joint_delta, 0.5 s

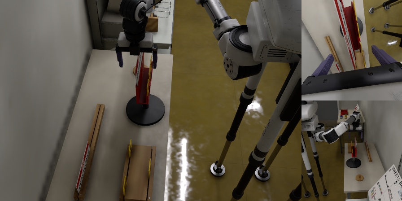R joints 67 110 -70 121 -60 97 -29, 600 -4 1068, -5 1 -100, -100 2 5, 110. Torso joints 623. Base. Camera 508 808 1845, 4 -64 -77, -100 -6 1

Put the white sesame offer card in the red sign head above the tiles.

R533532596501582548518500
